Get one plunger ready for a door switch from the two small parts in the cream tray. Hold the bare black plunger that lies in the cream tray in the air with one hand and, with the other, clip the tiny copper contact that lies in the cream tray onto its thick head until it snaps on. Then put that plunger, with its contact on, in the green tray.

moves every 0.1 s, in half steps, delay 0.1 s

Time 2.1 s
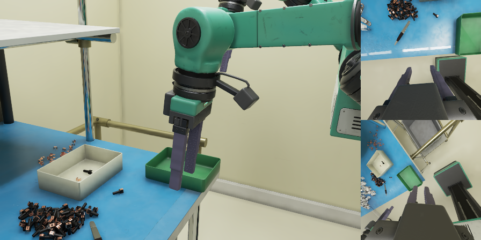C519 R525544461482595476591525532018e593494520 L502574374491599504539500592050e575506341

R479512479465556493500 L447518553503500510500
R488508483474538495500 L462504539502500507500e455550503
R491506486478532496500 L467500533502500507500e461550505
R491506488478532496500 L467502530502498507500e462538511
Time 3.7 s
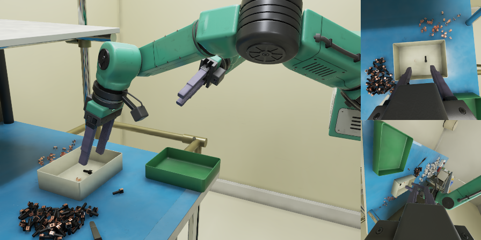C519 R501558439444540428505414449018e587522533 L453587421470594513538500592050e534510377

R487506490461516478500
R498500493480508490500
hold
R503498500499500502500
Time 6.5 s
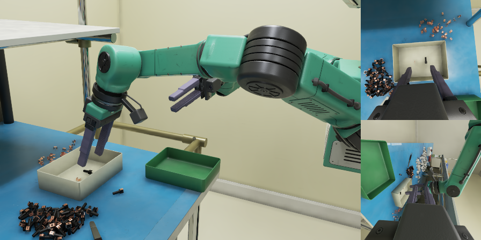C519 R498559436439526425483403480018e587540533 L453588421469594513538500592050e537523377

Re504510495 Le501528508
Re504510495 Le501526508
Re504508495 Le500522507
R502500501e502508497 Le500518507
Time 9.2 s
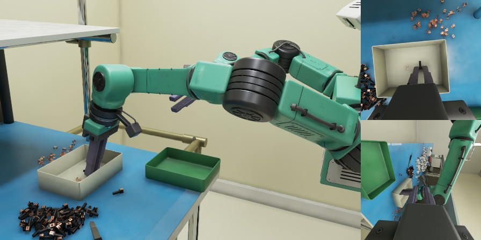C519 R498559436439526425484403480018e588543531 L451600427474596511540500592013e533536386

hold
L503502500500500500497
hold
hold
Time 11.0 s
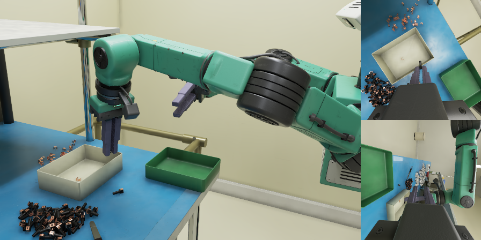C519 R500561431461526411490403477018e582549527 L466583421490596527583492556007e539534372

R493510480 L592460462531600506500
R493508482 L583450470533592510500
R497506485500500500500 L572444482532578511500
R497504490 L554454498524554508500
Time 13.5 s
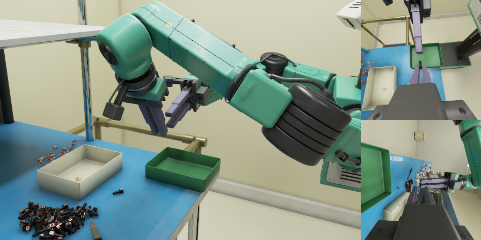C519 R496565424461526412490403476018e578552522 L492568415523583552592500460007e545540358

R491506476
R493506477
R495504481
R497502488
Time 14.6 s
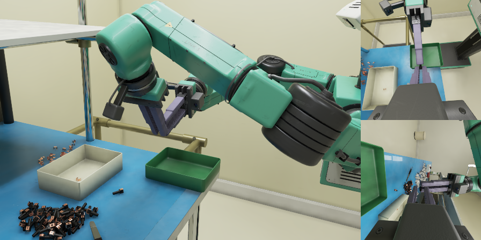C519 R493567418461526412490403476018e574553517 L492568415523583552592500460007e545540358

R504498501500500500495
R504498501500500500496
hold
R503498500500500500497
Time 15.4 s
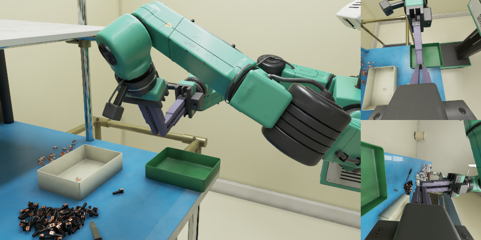C519 R493567417461526412489403476005e574553517 L492568415523583552592500460007e545540358

hold
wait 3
L499494494
L496492489498498499500
L489496484492482494500
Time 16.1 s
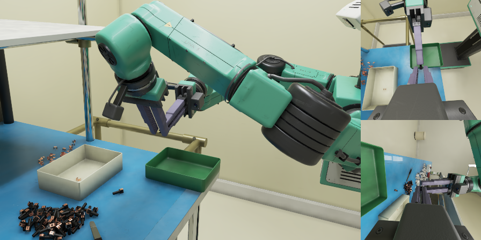C519 R494567417461526412489403476005e574553517 L492567414523583552592500460014e545540358

L482504484485462486500
R503498502498500499500 L473516489475436476500
R503498502494502491500 L468526496470416470500
R503498502486508469500 L464532501469406469500
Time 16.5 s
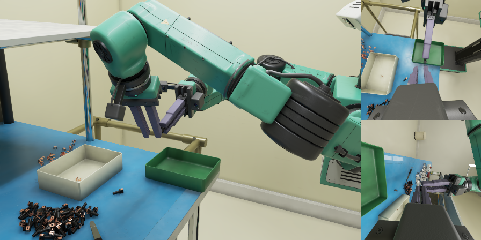C519 R494567417461526411489403477005e574553517 L488569411518586548598487487014e545538359

R502498501478516446500 L464534501469402471500
R503498500470522424500e504474495 L464532501472398474500
R503498500464526412500 L462526501477396477500
R503498500460528407500 L458518506481394483500e488486529
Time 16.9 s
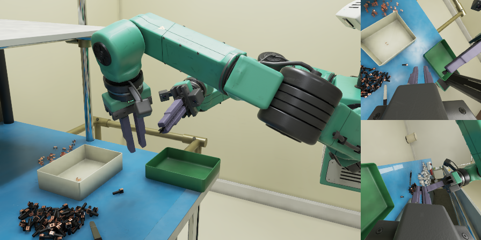C519 R494567417462526411452412495005e575550516 L479576411507593536576472559014e544534363

R503498502462528405500 L455512506483392487500
R503498502464526409500 L454508508487392487500
R502498501465524418500 L451506508492392491500
R503498500473518439500 L451506508494392495500e486494542
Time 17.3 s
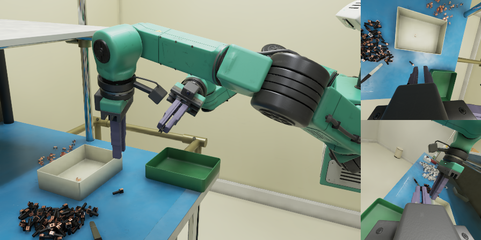C519 R494567417461526411411466529005e576544515 L469580412494597524507477597014e542531370

R502498501485510463500 L452506506497392500500e480506533
R504498501495504484500 L454508508500394503500e479512531
L454512508502400507500e479512537
L457524510502422507500e480514540
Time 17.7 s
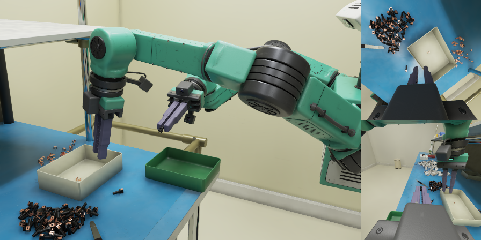C519 R494567417462526411408500540005e576542514 L458582414482598511435480573014e538531379

R502498501499500502500 L462536511504448505500e477524537
L469542511502474504500e477532527
L477542507500492503500
L488528506
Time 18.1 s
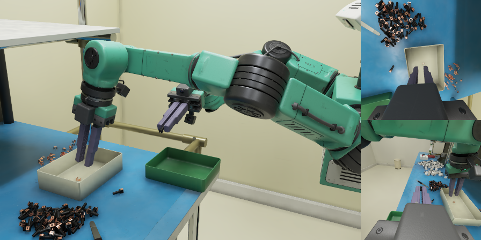C519 R493567417461526411408500540005e576542514 L450589416476597503411477540014e534535386

L496514505
L500504503
hold
hold
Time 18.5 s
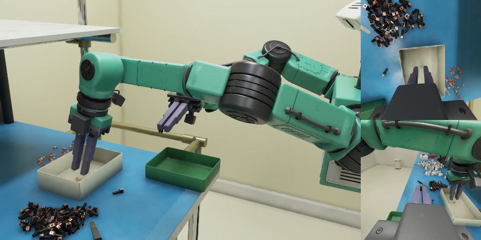C519 R494567417461526411408500540005e576542515 L447594417475597503411476539014e532538388

L500504503
L496512505498500499500e489520514
L494522505500500497500e485532516
L495526504e483532512
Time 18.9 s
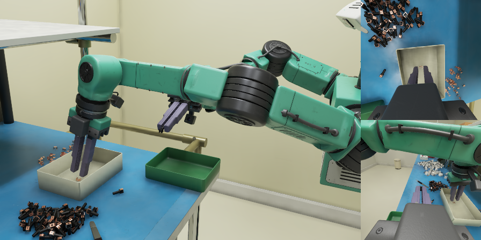C519 R494567417461526411408500540005e576542515 L446596418476597503411477539014e531539389

L498518503e490522507
L502508501
hold
hold
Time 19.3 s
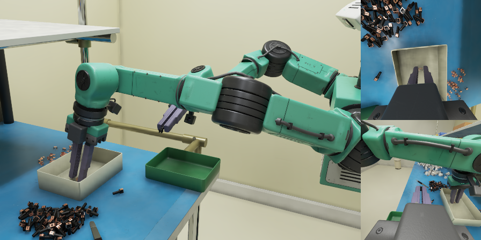C519 R494567417461526411408500540005e576542515 L445599418476597503411477539013e530544390

L503500500498500499500
hold
hold
L503500500500500500495
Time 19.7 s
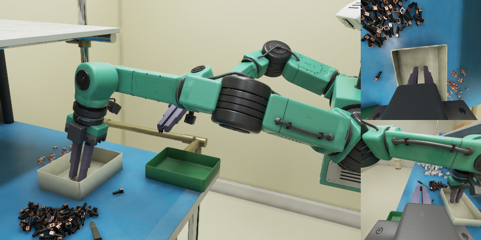C519 R493567418461526411408500540005e576542515 L445599418477597503411478539014e529544390

hold
L503500500500500500495
hold
L503500500499500502497
hold
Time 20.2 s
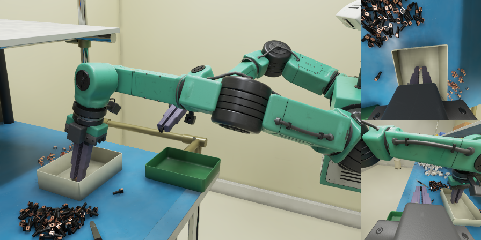C519 R494567417461526411408500540005e576542515 L445599418477597503411478539008e529544390

R502498501
hold
hold
L504498501
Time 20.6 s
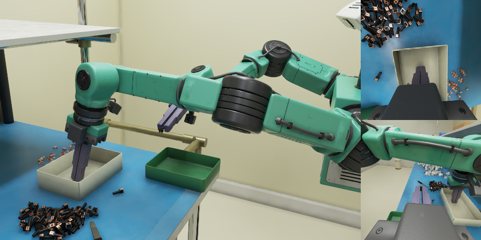C519 R494567417461526411408500540005e576542514 L445599418476597502411477539000e529544390

L507496500498506499500
L511494498494522498500
L518492496491538496500
L524492495486548495500
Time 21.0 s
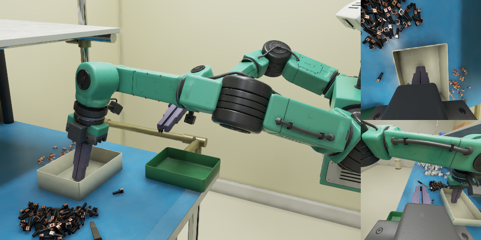C519 R493567417461526411408500540005e576542515 L446599418478597502414479546001e530543389

L524496495486548495500
L514498498492528497500
hold
hold
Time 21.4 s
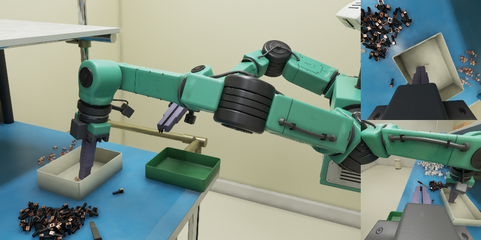C519 R494567417461526411408500540005e576542515 L450598417481598500431486571000e530543388

L509494504502492497514
L516490509503484492500
L523486513504474491500
L530486513506468489500e496504509
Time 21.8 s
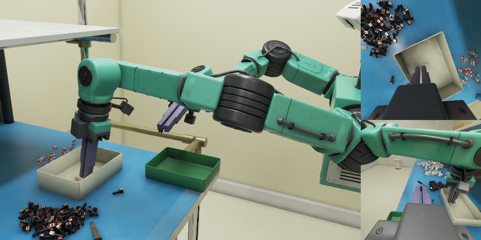C519 R493567417461526411408500540005e576542515 L451598418484599501427488567014e530542389

L531488506504474491500e496506495
L530494497502486494500
L528496493
L526496492
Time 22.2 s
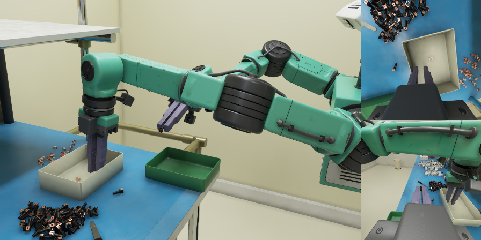C519 R493567417461526411408500540005e576542515 L456596419490600501416491553014e530542387

L523496493
L520498493
L512498494
L499498494
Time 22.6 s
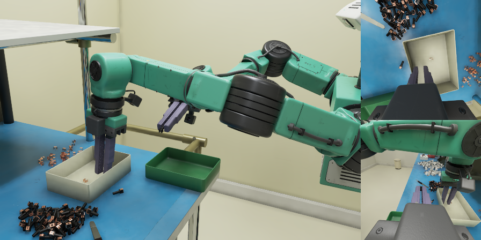C519 R493567417461526411408500540005e576542515 L461595417490599501415491552014e532541380

L476496495500502503500
L460494497498504506500
L460494497498504506500
L471496498498504506500
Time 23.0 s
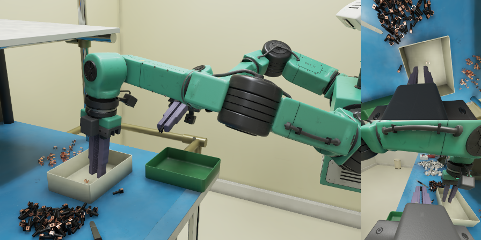C519 R493567417461526411408500540005e576542515 L456595416488599501416490554014e531542384

L486496499
L496496499
hold
hold
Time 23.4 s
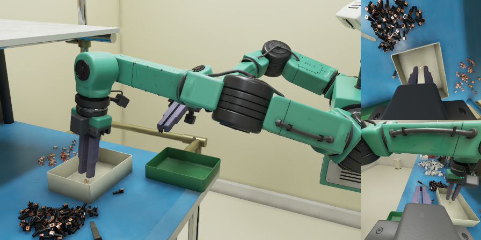C519 R493567417461526411408500540005e576542515 L451595416486599501418488555014e530543389

L500504503502500501500
L498512503
L498520503500498503500
L499522504500498503500
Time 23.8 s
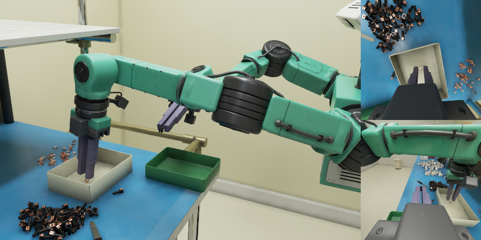C519 R493567417461526411408500540005e576542515 L451596416486599501418487555014e530544390

L500514503
L502506501
L503502502
hold
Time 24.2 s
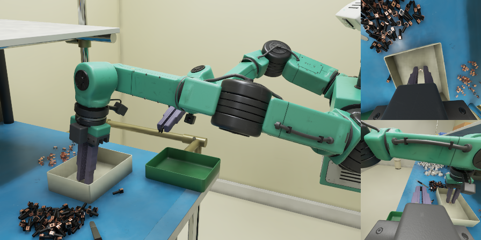C519 R493567417461526411408500540005e576542515 L450600416485599502417486554014e529545389

hold
L503500502500500500495
hold
hold
L503500502502502501497
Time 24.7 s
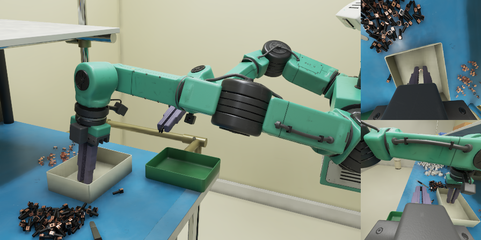C519 R494567417461526411408500540005e576542515 L450600416485599501417486554009e529545389

hold
L503502500500500500497
hold
hold
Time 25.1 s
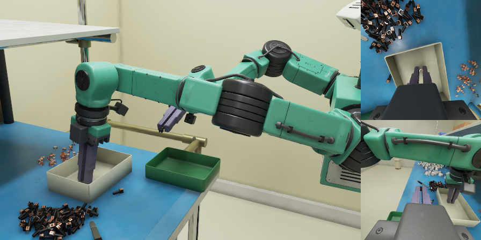C519 R494567417461526411408500540005e576542515 L450600417484599502418486555008e529544389

L506494499
L510482497
L520456493501500498500
L538436489505500496500
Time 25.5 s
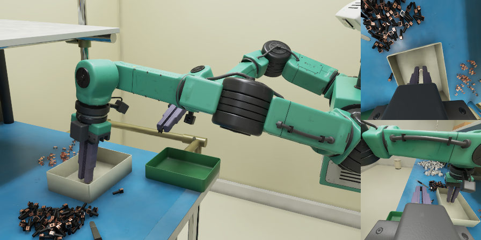C519 R493567417461526411408500540005e576542515 L451597416485599502417486555008e530544388

L561428483508502493500
L581430476510504490500
L599444475513504487500
L609456475514504485500
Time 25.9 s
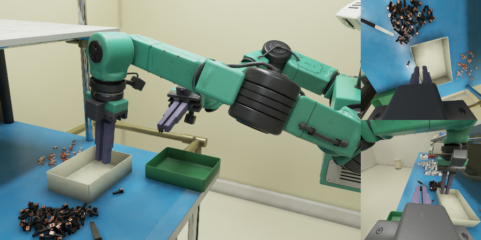C519 R494567417461526411408500540005e576542515 L464583412490599508418487555008e535537376

L607450481515504484500
L596442490514504485500
L574448506508504489500
L549462518506502492500
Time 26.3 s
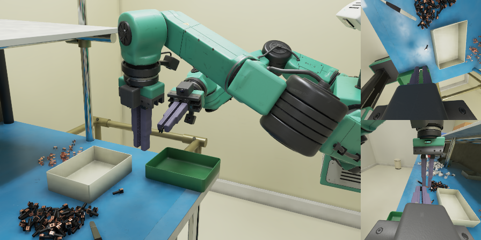C519 R494567417461526411408500540005e576542515 L485572408499598519418488556008e545537360

L528476519
L515488517
hold
hold
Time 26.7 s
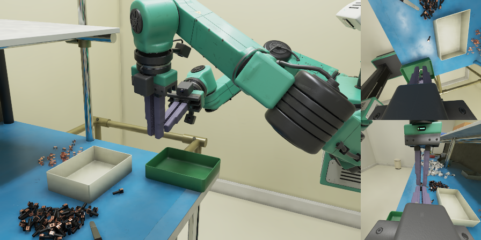C519 R493567417461526411408500540005e576542515 L490568412502598520418490557008e546536359

hold
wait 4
L505496504503500502500
L505496506504498505500
L505496506504498505500
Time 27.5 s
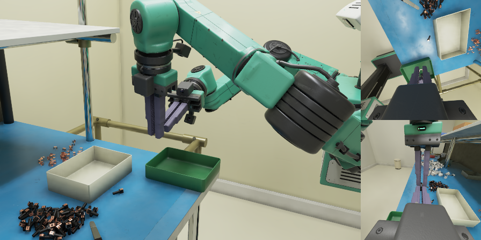C519 R493567417461526411408500540005e576542515 L490568412501598521418489557008e546536359

L504496505
L504496505
hold
hold
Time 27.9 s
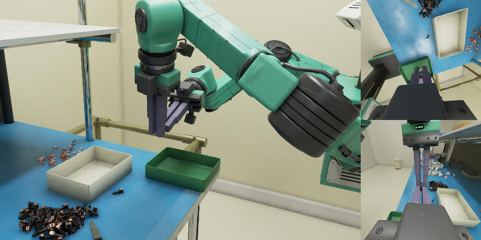C519 R493567417461526411408500540005e576542515 L491568413499597523418486556008e547537358

L504498501
L507498500498496499500
L507498500500490497500
L506498502498486496500
